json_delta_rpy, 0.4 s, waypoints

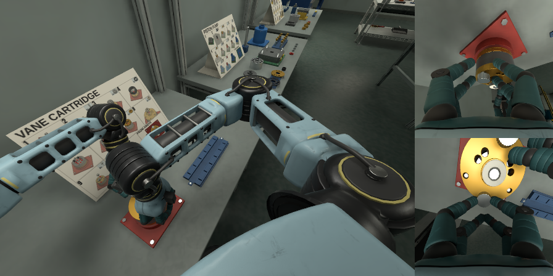R 301 -27 114, 0 0 -100, 68 -73 0, 17, tips 19 -16 130, 19 17 130, -19 6 130, -19 -4 131. L 411 14 105, -45 15 -88, -32 -95 1, 29, tips 19 22 131, 19 -23 131, -19 -23 131, -19 23 131. Base. Camera 117 -46 574, 53 -38 -76, -58 -81 0

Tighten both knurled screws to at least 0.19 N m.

{"right": {"position": {"x": 0.3, "y": 0.2, "z": 0.5}, "rotation": {"roll": -0.1, "pitch": -0.1, "yaw": -0.1}, "grip": 0.02, "thumb": {"thumb_x": 0.3, "thumb_y": 23.1, "thumb_z": -11.0}, "index": {"index_x": -1.0, "index_y": -35.9, "index_z": -22.0}, "middle": {"middle_x": 0.0, "middle_y": -33.0, "middle_z": -25.0}, "ring": {"ring_x": 0.0, "ring_y": 33.9, "ring_z": -26.9}}, "left": {"position": {"x": -0.2, "y": 11.9, "z": -0.6}, "rotation": {"roll": 0.1, "pitch": -0.1, "yaw": 36.3}, "thumb": {"thumb_x": 0.0, "thumb_y": -0.8, "thumb_z": -0.1}, "index": {"index_x": 0.0, "index_y": 0.3, "index_z": -0.4}, "middle": {"middle_x": 0.0, "middle_y": -0.4, "middle_z": -0.1}, "ring": {"ring_x": 0.0, "ring_y": 0.1, "ring_z": -0.1}}, "base": {"forward": 0.0, "left": -0.3, "turn_left": 0.0}}
